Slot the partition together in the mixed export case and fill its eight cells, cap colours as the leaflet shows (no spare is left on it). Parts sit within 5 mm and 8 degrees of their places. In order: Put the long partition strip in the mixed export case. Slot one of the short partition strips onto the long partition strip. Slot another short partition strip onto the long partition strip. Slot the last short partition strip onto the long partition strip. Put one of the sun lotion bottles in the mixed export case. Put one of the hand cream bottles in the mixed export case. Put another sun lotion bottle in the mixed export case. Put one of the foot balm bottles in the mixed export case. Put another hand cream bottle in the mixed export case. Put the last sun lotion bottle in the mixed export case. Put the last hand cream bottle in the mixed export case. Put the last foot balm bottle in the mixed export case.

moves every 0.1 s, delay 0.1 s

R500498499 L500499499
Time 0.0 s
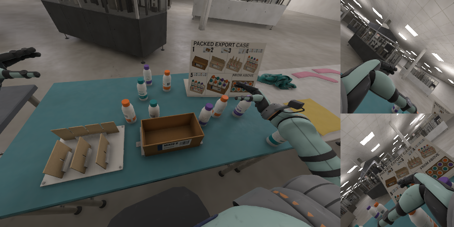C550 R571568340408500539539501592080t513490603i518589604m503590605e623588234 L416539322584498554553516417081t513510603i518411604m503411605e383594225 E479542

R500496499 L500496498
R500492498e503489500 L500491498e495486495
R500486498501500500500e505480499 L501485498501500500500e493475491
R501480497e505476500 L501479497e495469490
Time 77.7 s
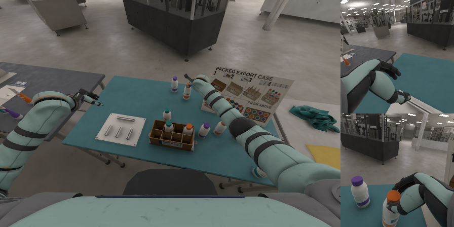C554 R532624402453579539563500578025t513521604i520558606m505559605e570595299 L414602346543582538566500425044t513489605i520433605m505432605e378591248 E500553

R481464468500493501500
R479465465500492501500
R478466464500491500500
R477466464500491500500e501505495
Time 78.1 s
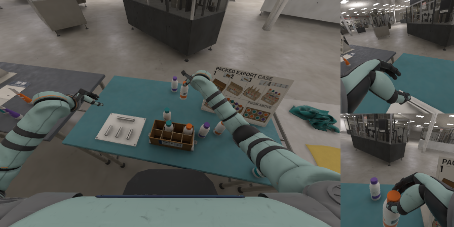C554 R523612390449579534555500583025t513521604i520558606m505558605e572599296 L414602346543582538566500425044t513489605i520433605m505432605e377591248 E500553

R477468464500491500500e499503497
R477470463500491500500e495504497
R475474461499491500500e491506497
R473478459499491501500e489506496
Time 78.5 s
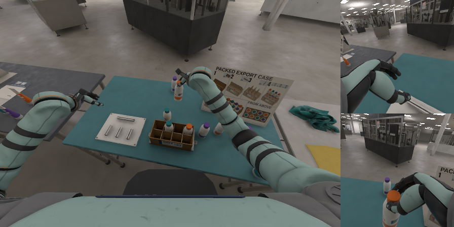C554 R513599374445579528544499590025t513521604i520558606m505558605e572602293 L414603346543582538566500425044t513489605i520433605m505432605e377591248 E500553

R473483457500491501500
R472487456500491500500e493504497
R472492456499491500500e497501500
R471495456499491500500e499499501
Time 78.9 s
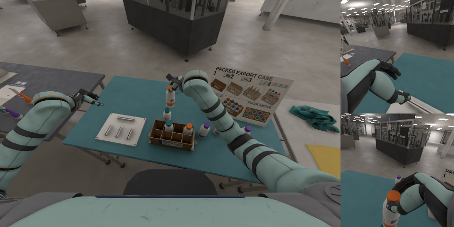C554 R499593353442579520531499595025t513521604i520558606m505558605e568605291 L414602346543582538566500425044t513489605i520433605m505432605e378591248 E500553

R472500456499491500500e498500500
R474506458499492500500e495505495
R479519467499494501500e498511489
R486528478500495501500e505511486
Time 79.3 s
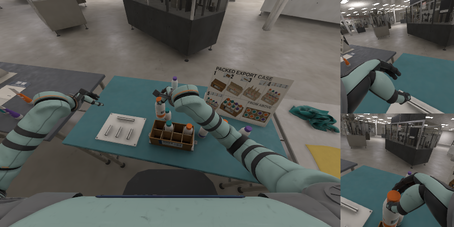C554 R487597336440579513521500598025t513521604i520558606m505558605e567607289 L414603346543582538566500425044t513489605i520433605m505432605e378591248 E500553

R495526489
R500517496e503508489
R501508498e499506493
R501502499e499503497
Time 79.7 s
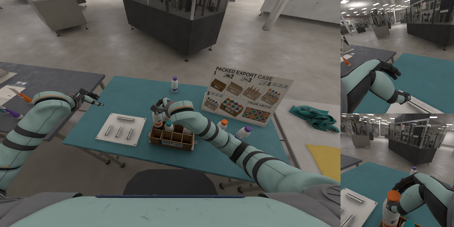C554 R485606334439579512518500598025t513521604i520558606m505558605e568610284 L414602346543582538566500425044t513489605i520433605m505432605e377591249 E500553

hold
hold
Rt500512498i499492498m501495499
R502499499501500499500
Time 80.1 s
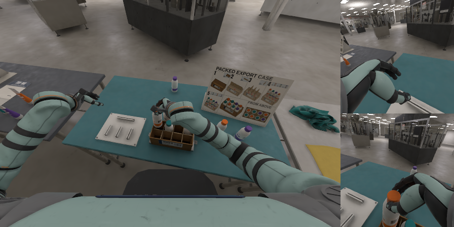C554 R485606334439579512518500598025t513521604i520558606m505558605e568611284 L414602346543582538566500425044t513489605i520433605m505432605e378591249 E500553

R502502500501500498500
R502503500501500498500
R501503500
R501504499
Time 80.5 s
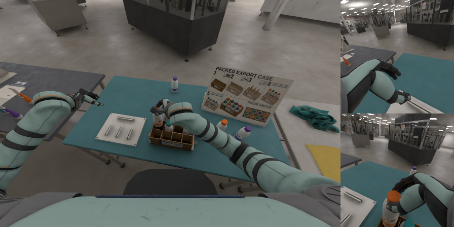C554 R486608334441580513518498598025t512520605i520558606m506559605e569611284 L414602346543582538566500425044t513489605i520433605m505432605e377591249 E500553

R501504499t502513497i499493498
R502504499
R502504499
R501504499
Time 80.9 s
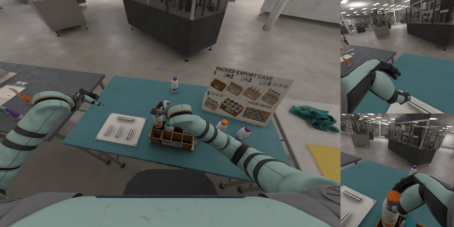C554 R486610334441580513518498598025t512520605i520558605m506558605e570611283 L414602346543582538566500425044t513489605i520433605m505432605e378591249 E500553

R501504499
R501502499
hold
hold
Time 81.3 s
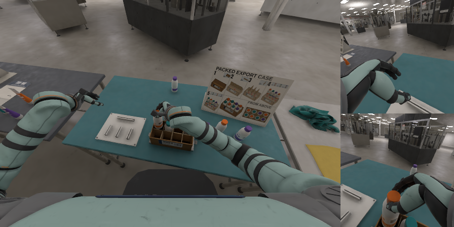C554 R486612334441580512518498598025t512520605i520558605m506558605e570612282 L414602346543582538566500425044t513489605i520433605m505432605e378591249 E500553

R501500498
R501505499501500500500
R502512499t503513496m499494498
R502519499e508501496
R501524499e509501495
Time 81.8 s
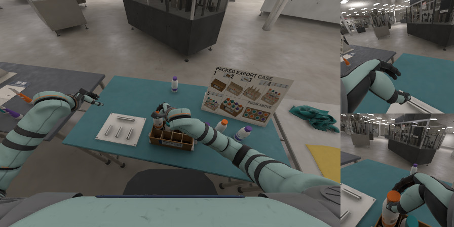C554 R486617334441580513518497598025t513520604i520558605m505558605e572612281 L414602346543582538566500425044t513489605i520433605m505432605e378591249 E500553

R501526498e508503494
R501525498
R502519499
R502512499t501510498i499495499m500496499
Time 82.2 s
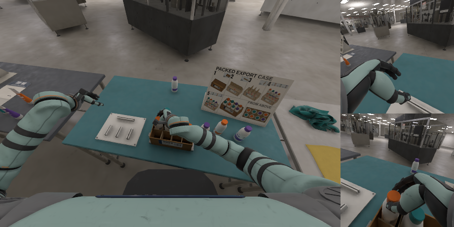C554 R485628334441580513518497598025t514520604i520558605m505558605e574613278 L414602346543582538566500425044t513489605i520433605m505432605e377591249 E500553

R501505499t500503500i500498500m500499500
Rt500499500i500501500m500501500
Rt500499500i500501500
Rt500498500i500502500m500502500
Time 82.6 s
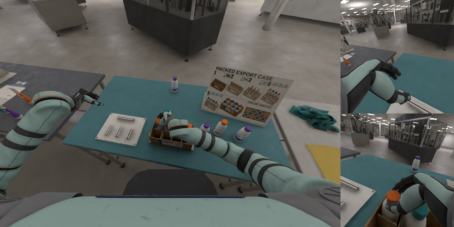C554 R486631335441580513518497598028t514518604i520559606m505559605e575614278 L414602346543582538566500425044t513489605i520433605m505432605e378591249 E500553

R501499499t500498500i500502500m500503500
Rt500495500i500506500m500505500
Rt499496500i500505500
Rm500503500
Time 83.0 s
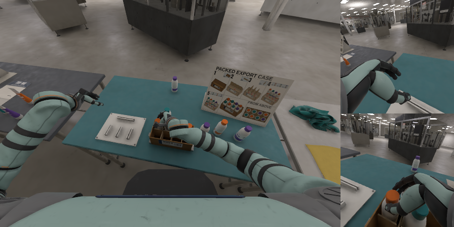C554 R485631334441580513518497598036t514515604i520564606m505563605e575614278 L414602346543582538566500425044t513489605i520433605m505432605e377591249 E500553

hold
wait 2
R502490499
R502480499t500498500i500502500m500502500
R501469499t500497500m500503500e495495508
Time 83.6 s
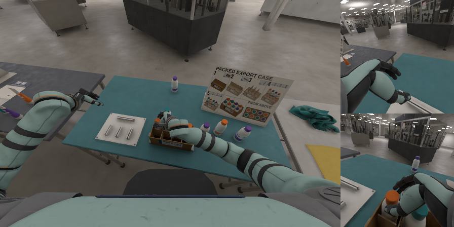C554 R486628334441580513518497598039t513514604i520565606m505565605e574613278 L414602346543582538566500425044t513489605i520433605m505432605e377591249 E500553

R500460498e492494511
R500457498e489494512
R501460499
R501470499
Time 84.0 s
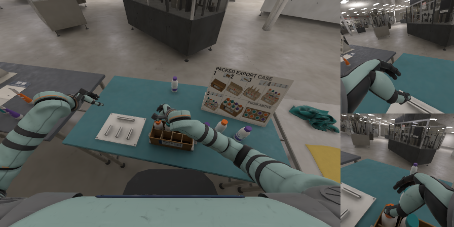C554 R486614334441580513518497598043t513511605i520567606m505567605e571612282 L414603346543582538566500425044t513489605i520433605m505432605e377591249 E500553

R501481499
R501491499501500500500
hold
hold
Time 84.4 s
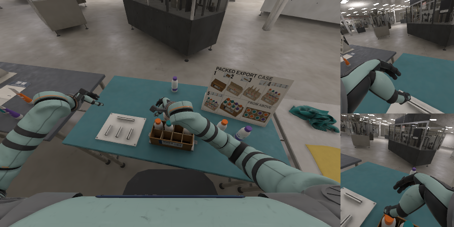C554 R486605334441580513518497598044t513511605i520567606m505568605e568611284 L414602346543582538566500425044t513489605i520433605m505432605e378591249 E500553

B499500499
B492505492
R501498498 B481514479
B470523465
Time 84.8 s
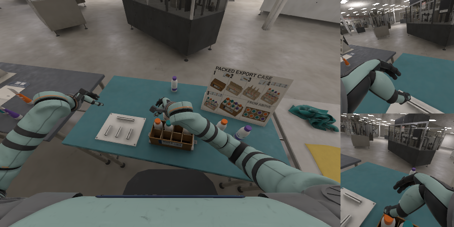C554 R485606334441580513518497598044t513511605i520567606m505568605e567610283 L414603345543582538566500425044t513489605i520433605m505432605e377591247 E500553

B462529457
B460531455
B464527460
B473520470
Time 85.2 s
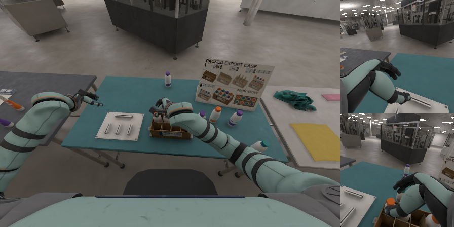C553 R486605334441580514518496598044t513511605i520567606m505568605e567611283 L414602346543581539566500425044t513489605i520433605m505432605e377591250 E500553

B485510484
hold
hold
hold
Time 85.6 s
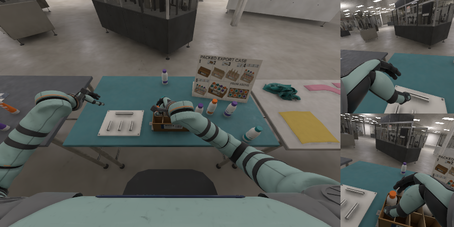C554 R487605335441580514518497598044t513511605i520567606m505568605e570610285 L415603347543582538566500425044t513489605i520433605m505432605e379591251 E500553

hold
hold
hold
hold
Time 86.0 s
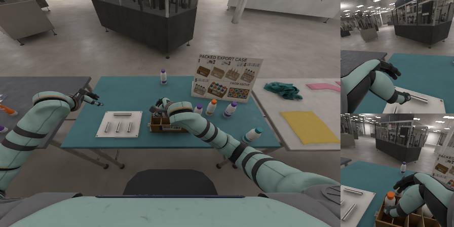C554 R485605334441580514518496598044t513511605i520567606m505568605e567611284 L414602346543581539566500425044t513489605i520433605m505432605e377591248 E500553

hold
hold
R512500502500502500500
R521501502500504500500
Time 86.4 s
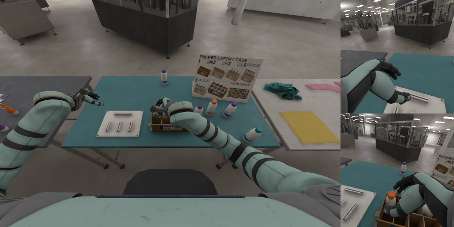C554 R486605334441580514518497598044t513511605i520567606m505568605e568611284 L414602346543582538566500425044t513489605i520433605m505432605e378591249 E500553

R533503504500507500500
R544504507500509500500e528503488
R550505509499510500500e532501486
R552506510499511500500e531500484
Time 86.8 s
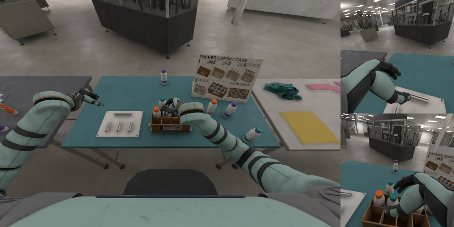C554 R502607338443580520529497596044t513511605i520567606m505568605e580612278 L414602346543581538566500425044t513489605i520433605m505432605e378591249 E500553

R552506510500511500500e531498483
R552506510500511500500e530497483
R552505509499511500500e528496483
R552505509499511499500e526494482
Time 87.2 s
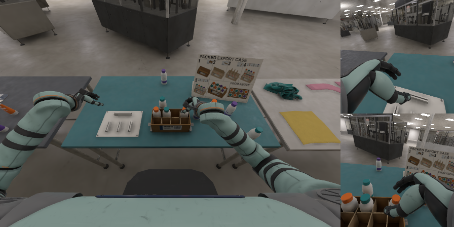C554 R525610342447580528545498589044t513511605i520567606m505568605e593611270 L414602346543582538566500425044t513489605i520433605m505432605e377591248 E500553

R551505509500511499500e525493483
R552505509500511500500e524492483
R552506510499512500500e522493484
R551505510500512499500e519491485
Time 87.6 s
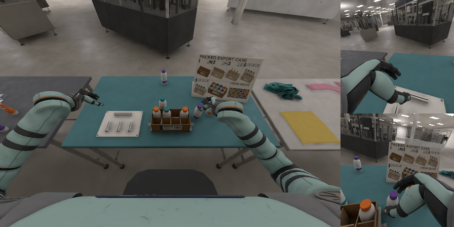C554 R548613347452580536559499581044t513511605i520567606m505568605e604607263 L414602346543582538566500425044t513489605i520433605m505432605e377591249 E500553

R551505510500511499500
R551505509500511500500
R551505509500511500500
R551505510499511499500
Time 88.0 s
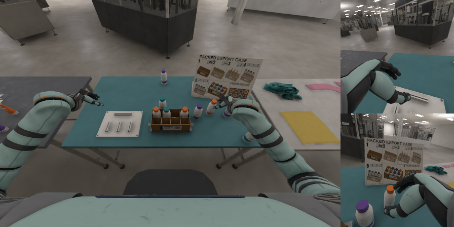C554 R570616352459580543571500570044t513511605i520567606m505568605e611604256 L414603346543582538566500425044t513489605i520433605m505432605e377591249 E500553

R551505510499511499500e512490494
R550505509500511500500e512490495
R548505509500511500500
R543504508500510500500
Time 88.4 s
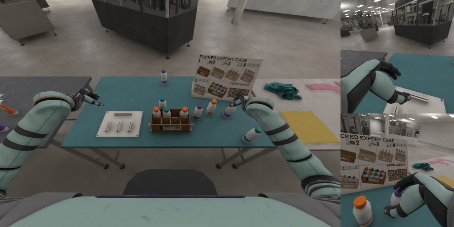C554 R593619357466581548582501558044t513511605i520567606m505568605e616600254 L414603346543582538566500425044t513489605i520433605m505432605e377591249 E500553

R530502505500507499500
R519501503500504499500
R509499501
hold
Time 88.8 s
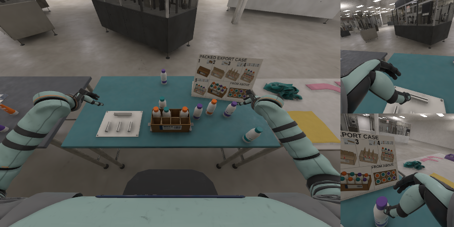C554 R605620360470581550586501550044t513511605i520567606m505568605e617598254 L414602346543582538566500425044t513489605i520433605m505432605e377591249 E500553

hold
hold
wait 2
R498498499
hold
